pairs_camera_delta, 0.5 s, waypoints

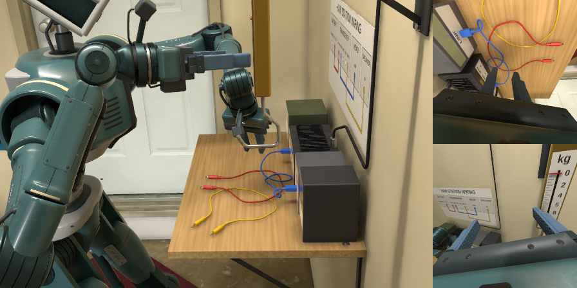R 21 -137 773, 96 -11 27, 29 21 -93, 110. L 98 7 1251, 24 71 66, -88 -13 46, 31. Base. Camera 655, -6 -91 -40

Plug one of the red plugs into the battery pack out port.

R: position x=+0 y=+0 z=+0 | L: position x=-58 y=-5 z=+53 rotation rx=-3.6 ry=-50.8 rz=-21.8 | base forward=+0 left=+0 turn_left=+0.0
